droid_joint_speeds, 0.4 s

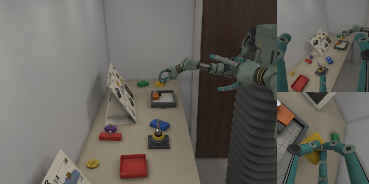R joints 1 41 14 93 40 -58 94, 528 -601 113, 76 -32 -56, -8 -91 41, 11, tips 0 -15 146, 8 5 143, -13 8 146. L joints 25 32 30 139 -110 103 -112, 381 205 458, 49 -87 -10, -83 -50 27, 142, tips 0 82 147, 71 -41 147, -71 -41 147. Torso joints 491. Base. Camera 749 1150 799, -3 -91 -40, -100 5 -5

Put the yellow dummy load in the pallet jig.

[-0.13, 0.07, -0.19, 0.42, 0.22, -0.02, -0.09, 1.00, 0.000, 0.002, -0.002, 0.000, 0.000, 0.000, 0.002, -0.001, -0.003, 0.01, 0.00, 0.00, 0.00, 0.00, 0.00, 0.01, 0.00, 0.000, 0.000, 0.000, 0.000, 0.000, 0.000, 0.000, 0.000, 0.000, -0.003, 0.000, 0.000, 0.000]
